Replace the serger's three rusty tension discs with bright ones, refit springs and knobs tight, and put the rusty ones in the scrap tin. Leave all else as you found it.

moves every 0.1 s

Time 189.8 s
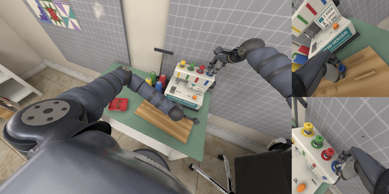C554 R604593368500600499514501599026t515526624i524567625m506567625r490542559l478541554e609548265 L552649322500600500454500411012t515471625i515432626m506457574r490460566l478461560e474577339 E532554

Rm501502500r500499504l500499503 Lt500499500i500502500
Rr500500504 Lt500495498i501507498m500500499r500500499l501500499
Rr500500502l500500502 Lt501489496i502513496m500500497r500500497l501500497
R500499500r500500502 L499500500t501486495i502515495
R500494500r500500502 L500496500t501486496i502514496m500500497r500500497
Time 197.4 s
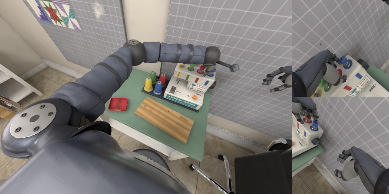C555 R648580325500600499514501599028t515525624i524568625m507568625r490540566l479539559e632545224 L597592367518597519434526429026t515484624i514427625m507457574r490460566l479461560e491548340 E532554

L517499490500497500500i501495500
L512499483500497500500i501497500
L504499479501496500500i502501500
L495499481501496500500i502505500
L487499486500496500500i501510500
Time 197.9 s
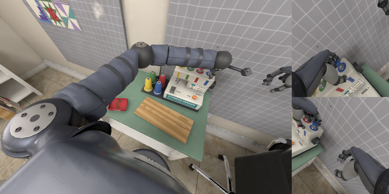C555 R648581325500600499514501599028t515525624i524568625m507568625r490540566l479539559e632545224 L601592360516597520440526424034t515484624i516413626m507457574r490460566l479461560e496548337 E532554

L482499496500496500500i499512499
R497498501 L480499508500495500500i499512499
R497499503 L484501517500494501500i497508499e492495504
L494501521500494501500e500495500
L505501518500495501500i497497500
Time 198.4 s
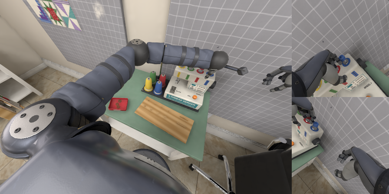C554 R648579325500600500514500599028t515525624i524568625m507568625r490540566l479539559e633545224 L595591363515597522446526420025t515484624i516431624m507457574r490460566l479461560e494546339 E532554

R502501499 L514501511500495500500i498494501
R502499498 L513499504500497500500i499494501
L506499499i500494501
Li501496500
hold
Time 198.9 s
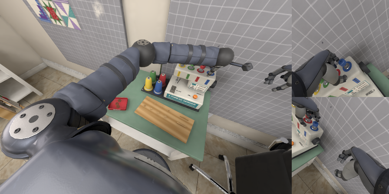C554 R648578325500600500514500599028t515525624i524568625m507568625r490540566l479539559e632544224 L599590366513597522450526417029t515484624i514422625m507457574r490460566l479461560e499546336 E532554

Re501496499 L501500499
L506500496500499500500i501500500
L512500492500498500500
L512500486500498500500
L506500482500498500500i502505500
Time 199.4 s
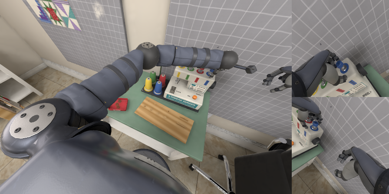C555 R648580325500600499514501599028t515525624i524568625m507568625r490540566l479539559e632545224 L603592363513597522452525416032t515484624i514416625m507457574r490460566l479461560e503547333 E532554

L497500482500498500500i502507500
L488499485500497500500i501510500
L482499495500496500500i499511500
R497499501 L479500506500496500500i499509499
L484501514500496500500
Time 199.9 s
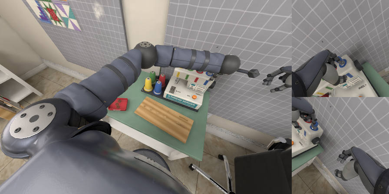C554 R648580325500600500514500599028t515525624i524568625m507568625r490540566l479539559e632545224 L598592358512597523456526414026t515484624i517428625m507457574r490460566l479461560e500547336 E532554

L492502519500496501500i498499500e496496502
L503502517500497501500i498495501
R502500499 L513501513500497500500i498493501
R502500499 L518501505500497500500i499492501
L519500496500498500500i500494500
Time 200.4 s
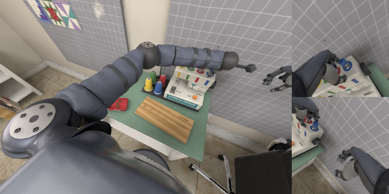C555 R648580325500600500514500599028t515525624i524568625m507568625r490540566l479539559e632545224 L599592365511597523461526412027t515484624i514425625m507457574r490460566l479461560e504547332 E532554

L515500487500498500500i501497500
L508500482500498500500
L499500481500498500500i502505500
L491499483500498500500i501509500
L484499492500497500500i500513500
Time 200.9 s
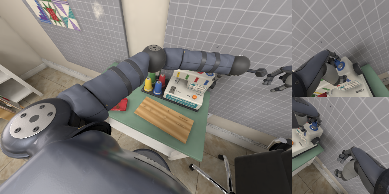C555 R648580325500600499514501599028t515525624i524568625m507568625r490540566l479539559e631545224 L603592357510597523464525410033t515484624i517413626m507457574r490460566l479461560e507547329 E532554

L479499502501496500500i499513499
R497499501 L475501514500495501500i497509499e484497511
R497500503 L478502522499495500500e486497510
L494502521500496500500i498498500
R501501500 L515501512500497501500i499496500
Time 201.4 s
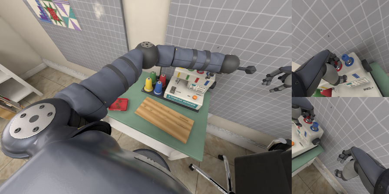C555 R648580325500600499514501599028t515525624i524568625m507568625r490540566l479539559e633545224 L595593363508597524470526408026t515484624i515428625m507457574r490460566l479461560e503547333 E532554

R503500497 L524499502i500495500
L520499497i500496501
L515499493i501499501
L511499489
L511498493495500501500i502505500
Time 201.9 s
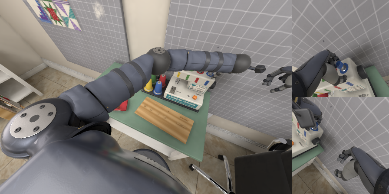C555 R648580325500600499514501599028t515525624i524568625m507568625r490540566l479539559e632545223 L604593363507597524472525407031t515484624i513417626m507457574r490460566l479461560e512548325 E532554

R500500499 L513495502489501503500i502507500
L504494512485501505500i502507499
L492495520484500505500i500501500
L489498518489500503500
Li499498500
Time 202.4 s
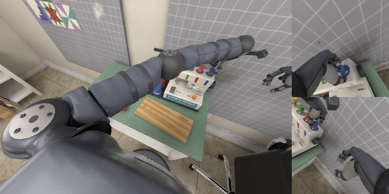C554 R648580325500600500514500599028t515525624i524568625m507568625r490540566l479539559e632545224 L604591368499600500470500405028t515484624i515423626m507457574r490460566l479461560e520545317 E532554

R499499501 L498499502
hold
R501500499 L500499499t500498500i500502500
Lt500495500i500505500
L500499501
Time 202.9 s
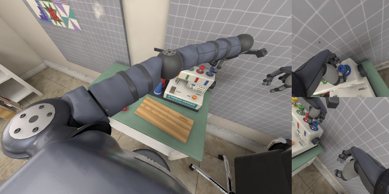C554 R648580325500600500514500599028t515525624i524568625m507568625r490540566l479539559e632545224 L604591368499600500470500405026t515482624i515424625m507457574r490460566l479461560e520545317 E532554

Lt500495500i500505500
Lt500496500i500505500
Lt500496500i500505500
Lt500496500i500505500
Lt500496500i500505500
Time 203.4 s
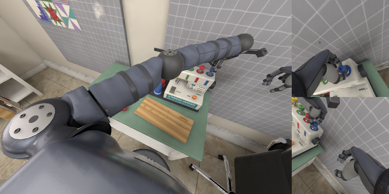C554 R648580325500600500514500599028t515525624i524568625m507568625r490540566l479539559e632545224 L604590369499600500470500405016t515476624i515432625m507457574r490460566l479461560e520545317 E532554

Lt500496500i500505500
Lt500501500i500505500
Lt500501500i500505500
Lt501494499i501505499
Lt501485497i502512496m500500497r500500497l500499498
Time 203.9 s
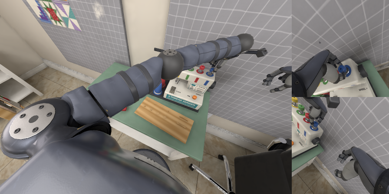C555 R648580325500600500514500599028t515525624i524568625m507568625r490540566l479539559e632545224 L604590369499600501470500405013t515475625i515437626m507457574r490460566l479461560e520545317 E532554

Lt502478494i503519493l501500497
Lt502478493i503520492m500500497r500500497
L500500500499514500500t502477493i504521492m500500497r500500497l501499497
L500500500499533500500t502478493m500500497r500500497l501500497
L499500500499543499500m500500497e468507532
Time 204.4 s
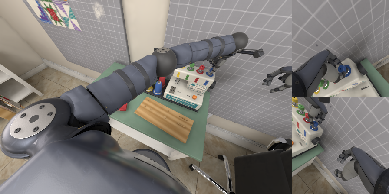C554 R648580325500600500514500599028t515525624i524568625m507568625r490540566l479539559e632545224 L604591369499600500448499414010t515472624i516437625m507457570r490460561l479460555e514546324 E532554

L500500500499545499500m500500497r500500497l500500498e477499521
L500500499500541500500e488495511
L500500499500536500500m500500497r500499497l500500498e499496502
L500500499500532500500
L500500499500521499500t497479493m500500497l500499498
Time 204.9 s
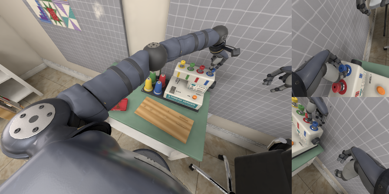C555 R648580325500600500514500599028t515525624i524568625m507568625r490540566l479539559e632545224 L604590369499600500404499471010t519472624i516437625m507457566r490459558l479461553e510545328 E532554

hold
L500500499500502500500t495479493m500499498r499499499
hold
hold
L500499499t495483495i502517494r500499499l500499500
L500497499t498493498i501507498
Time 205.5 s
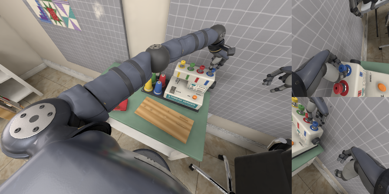C555 R648580325500600499514500599028t515525624i524568625m507568625r490540566l479539559e632545224 L604590369500600500403500477010t519472624i515437625m507456563r490458556l478459551e511546327 E532554

L500493499t500501500i500499500r500501500l500501500
L500487499t500502500i501498500r500501501l500501500
L499477499500499500500t500503500i500497500
L496471498500497500500t500503500i500496500
L491474494500493500500t498510500i500488500m500501505r500500503l501500502
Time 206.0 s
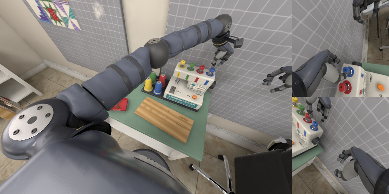C554 R648580325500600500514500599028t515525624i524568625m507568625r490540566l479539559e632545224 L603580368500600500403500474017t519476624i516433625m507456563r490459557l478460551e510541328 E532554

L486478490500490500500t497517500i500481500m500502507r500500504l501501505
L482485487500487500500t497514500m499501508r500501503e468485521
L479491484499485500500t497509500m499500506r500501506
L478496481499484501500i499497500m499499504l500500502
L479497481500484500500r500500504
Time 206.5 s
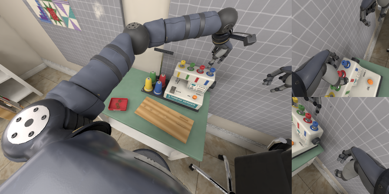C554 R648580325500600500514500599028t515525624i524568625m507568625r490540566l479539559e632545224 L593574359500600500414500449041t515492625i515415626m506457573r490460565l478461557e493534338 E532554

L480497483500484500500r500500502l500500502
L480498483499484500500m500500501
L479497482499484500500l501500502
L479497482499484501500
L478496482500484501500e490488501
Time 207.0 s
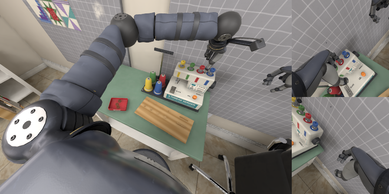C554 R648580325500600500514500599028t515525624i524568625m507568625r490540566l479539559e632545224 L581572350500600500433500425041t515492625i515414626m506457574r490460566l479461559e484529341 E532554

L476497480500485500500e490488501
L478497482499488500500e491491501
L483498486499492501500e494493500
L490498491500495501500
L496499496
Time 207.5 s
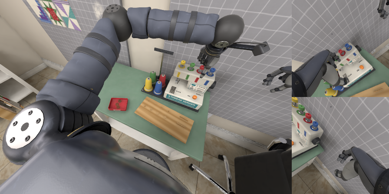C554 R648580325500600500514500599028t515525624i524568625m507568625r490540566l479539559e632545224 L572571343500600501447501415041t515492625i515415626m506457574r490460566l479461559e480524342 E532554

hold
hold
hold
hold
hold
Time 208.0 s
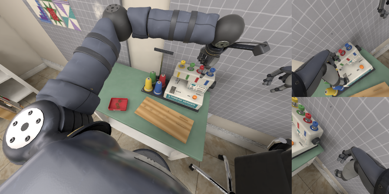C554 R648580325500600500514500599028t515525624i524568625m507568625r490540566l479539559e632545224 L572571342500600500447500415041t515492625i515415626m506457574r490460566l479461559e480524342 E532554

hold
hold
hold
hold
hold
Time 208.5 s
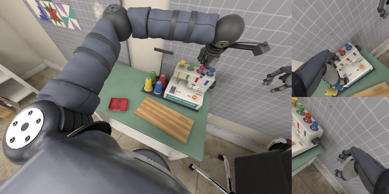C554 R648580325500600500514500599028t515525624i524568625m507568625r490540566l479539559e632545224 L572571342500600500447500415041t515492625i515415626m506457574r490460566l479461559e480524341 E532554

done
